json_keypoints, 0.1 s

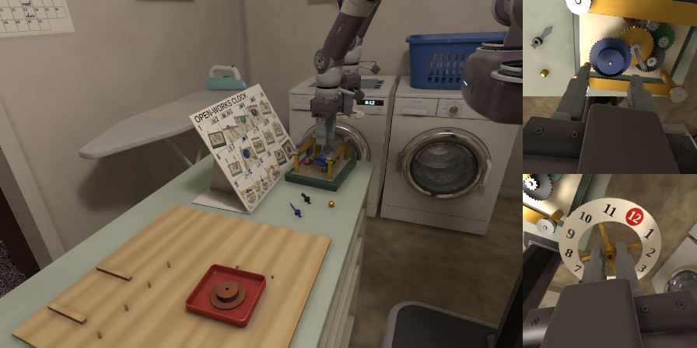R 465 -235 172, 0 0 -100, 59 -81 1, 17. L 475 -29 141, 2 0 -100, -13 -99 0, 50. Base. Camera 208 851 478, 44 -78 -44, -88 -46 -6
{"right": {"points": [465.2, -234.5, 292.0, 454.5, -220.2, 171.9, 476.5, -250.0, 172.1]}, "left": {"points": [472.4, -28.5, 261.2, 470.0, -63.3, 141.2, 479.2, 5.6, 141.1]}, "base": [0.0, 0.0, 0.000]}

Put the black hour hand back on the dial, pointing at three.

{"right": {"points": [472.9, -190.0, 292.0, 467.2, -182.3, 172.0, 479.3, -198.7, 172.1]}, "left": {"points": [474.4, -0.4, 277.4, 467.9, -33.9, 157.2, 483.7, 33.8, 157.6]}, "base": [0.0, -0.1, 0.000]}
